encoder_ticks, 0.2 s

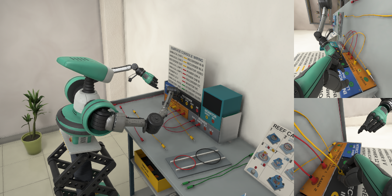R joints 84 18 -61 69 67 -49 -63, 725 9 130, 73 -3 -68, 2 100 -2, 2, tips 16 35 125, 16 60 127, 7 45 63, -10 43 55, -22 42 50. L joints 93 60 -72 89 114 -50 -94, 647 216 176, 73 -9 -68, 12 99 0, 13, tips 15 -27 125, 16 -67 125, 6 -43 74, -10 -40 66, -22 -39 59. Torso joints 196. Base. Camera -276 -1354 948, 43 79 -43, 88 -47 0
3001,2255,1358,2828,2812,1490,1331,2,16,35,125,16,60,127,7,45,63,-10,43,55,-22,42,50,3106,2735,1228,3065,3340,1480,982,13,15,-27,125,16,-67,125,6,-43,74,-10,-40,66,-22,-39,59,196,0,0,2048

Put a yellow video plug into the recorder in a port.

3000,2257,1358,2833,2806,1492,1337,4,16,34,125,16,60,126,7,45,63,-10,43,55,-22,42,50,3106,2736,1228,3065,3340,1480,983,13,16,-27,124,16,-67,126,6,-43,74,-10,-40,66,-21,-38,59,196,0,0,2048
